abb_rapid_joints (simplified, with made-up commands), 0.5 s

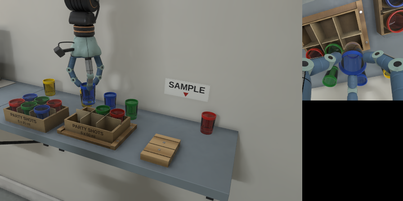R joints 4 21 92 0 55 -39, 502 -36 145, 2 -1 -100, 82 57 1, 41, tips 0 -29 146, 25 13 146, -25 14 146. Torso joints 193. Base. Camera -172 -366 405, 91 16 -39, 20 -98 5
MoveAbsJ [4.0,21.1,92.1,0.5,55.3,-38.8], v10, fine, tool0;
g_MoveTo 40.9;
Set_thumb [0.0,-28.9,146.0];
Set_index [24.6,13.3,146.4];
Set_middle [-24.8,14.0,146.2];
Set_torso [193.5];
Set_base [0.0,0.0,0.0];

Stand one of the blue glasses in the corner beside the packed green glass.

MoveAbsJ [3.8,24.7,93.9,0.7,50.3,-38.9], v100, fine, tool0;
g_MoveTo 25.9;
Set_thumb [0.0,-19.4,142.6];
Set_index [9.8,5.6,140.5];
Set_middle [-10.8,4.9,141.2];
Set_base [0.1,0.0,0.0];
